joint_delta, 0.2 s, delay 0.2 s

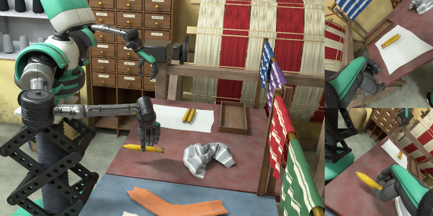R joints 82 74 -79 101 119 -71 -72, 449 -268 873, 0 0 -100, -2 100 0, 17, tips 16 28 124, 20 60 126, 4 60 125, -12 58 122, -28 56 110. L joints 72 106 -57 140 82 -62 36, 380 316 959, -9 1 -100, -99 9 9, 36, tips 15 -21 124, 21 -72 125, 4 -72 125, -13 -73 122, -28 -75 110. Torso joints 211. Base. Camera 598 -1417 1513, -7 92 -39, 100 9 3

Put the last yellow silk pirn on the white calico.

R555457475567411609767485t501517495i500489496m500496498r500499499l500501500 L501500501500501500500501t499500500i500501500l500500500 B500500500
